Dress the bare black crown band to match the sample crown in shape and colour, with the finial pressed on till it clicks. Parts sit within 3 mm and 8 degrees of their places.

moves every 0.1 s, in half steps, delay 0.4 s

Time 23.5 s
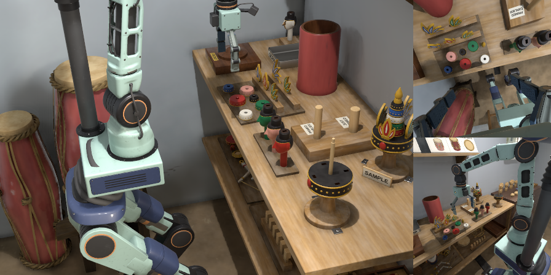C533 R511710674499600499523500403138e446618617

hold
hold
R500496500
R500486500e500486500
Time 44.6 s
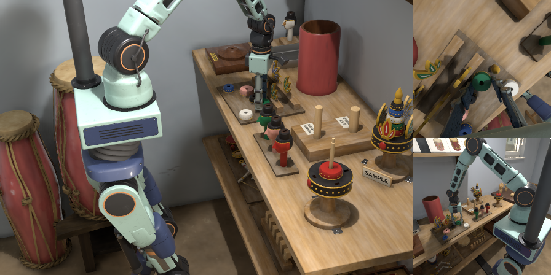C533 R537750684500600500468500405050e497611651

R497404447
R496412436499502502500
R497420426
R497430418
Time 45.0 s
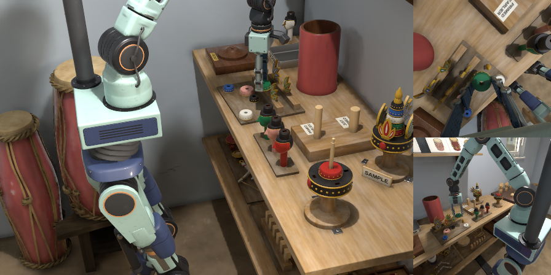C533 R537732680500600500468500405050e488599643

R498442410498502501500
R502450402
R510462398
R517470394
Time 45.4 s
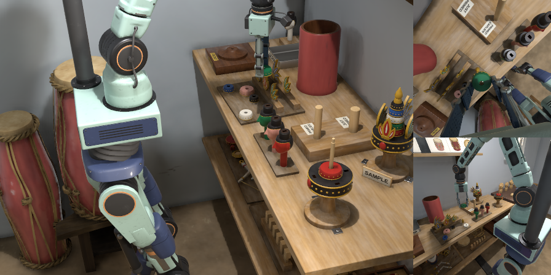C533 R536712667500600500467500406050e476587630

R523476396500502500500
R525480397
R530484394498502499500
R532488393
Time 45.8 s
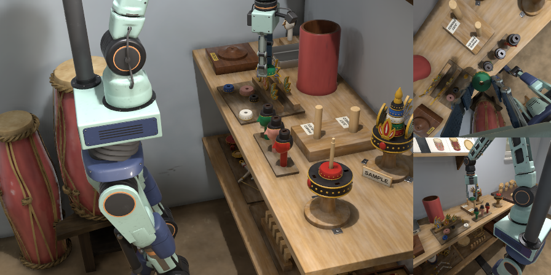C533 R536701646500600500466500406050e467582621

R533490397498502501500
R535490398
R535492396498502499500
R535492396
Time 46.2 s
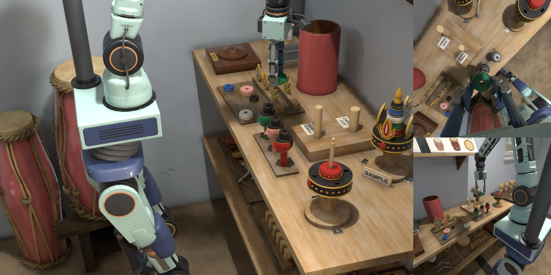C533 R543696619500600501465500406050e466581615

R535492396498502499500
R535494398
R535496396498502499500
R537496396
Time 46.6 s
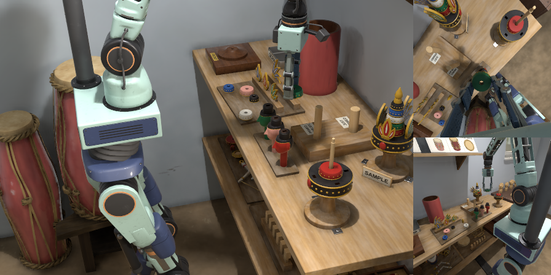C533 R550694596499600500464500407050e472583610

R537496396499502498500
R534498400
R531500411501502498500
R526504428
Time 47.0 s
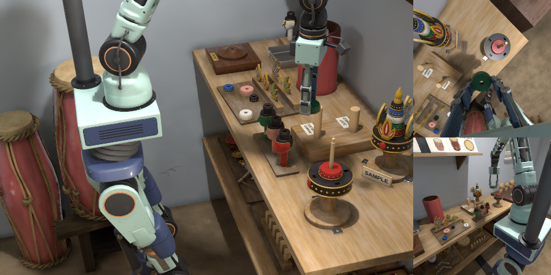C533 R557692576499600500463500407050e481588603

R516512455498502499500
R508516479
R504510495
hold
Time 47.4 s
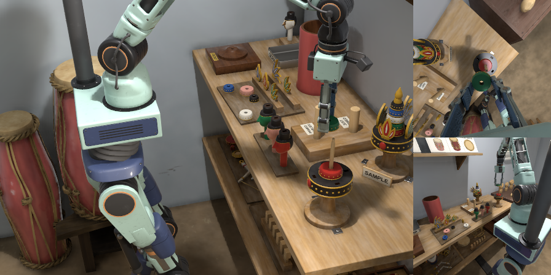C533 R565692552499600501462501408050e490595593

hold
hold
R500500500
hold
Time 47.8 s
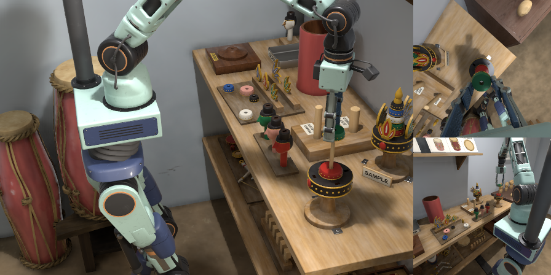C533 R567695548499600500461500408050e494599590

hold
R500510500
R500522500
R500526500
R500526500
R500532500
R500542500
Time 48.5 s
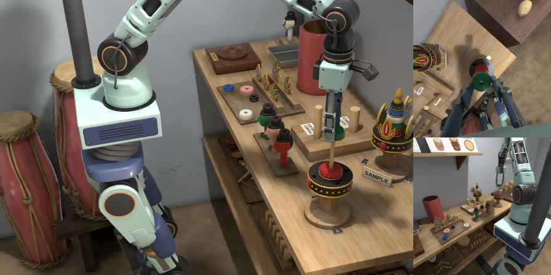C533 R567695548499600500461500408050e494599590

R500558500
R500568500
R500558500
R500540500
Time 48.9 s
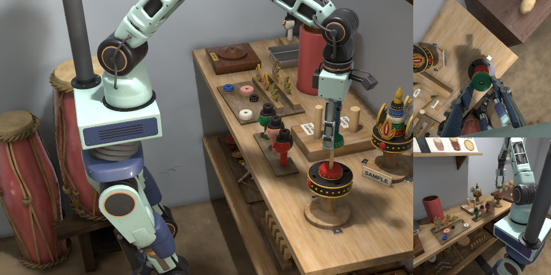C533 R567702548499600500461500408050e496601589

R500524500
R500516500
hold
hold
